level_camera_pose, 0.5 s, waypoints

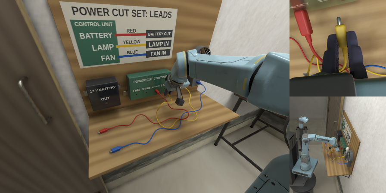R 108 276 469, -19 87 46, 92 0 39, 12. Base. Head 1 32. Camera 1258, 0 53 85, 100 0 0
R527569367481587546592500539012 B500500500 E500500

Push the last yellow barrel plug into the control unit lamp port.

R527568368482587545592499539000
